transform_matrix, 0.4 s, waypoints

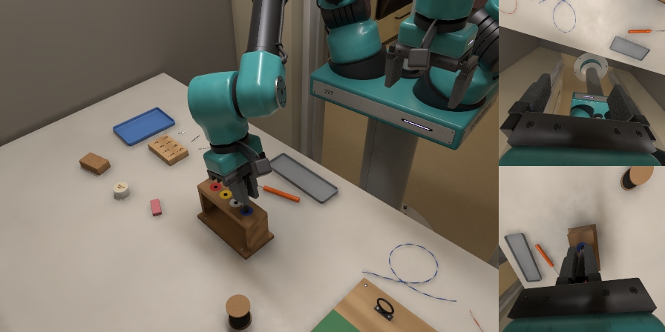R 746 43 142, 4 26 -96, 100 -9 1, 12. L 518 240 326, 0 0 -100, 0 -100 0, 94. Camera 1120 442 690, -52 -54 -66, -67 74 -7
right matrix: 0.085 0.996 0.036 0.746 0.961 -0.091 0.260 0.043 0.263 0.013 -0.965 0.142; gripper: 0.012
left matrix: 1.000 0.000 0.001 0.518 0.000 -1.000 0.000 0.240 0.001 0.000 -1.000 0.326; gripper: 0.094

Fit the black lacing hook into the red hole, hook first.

right matrix: 0.086 0.996 0.034 0.746 0.961 -0.091 0.261 0.043 0.263 0.010 -0.965 0.149; gripper: 0.007
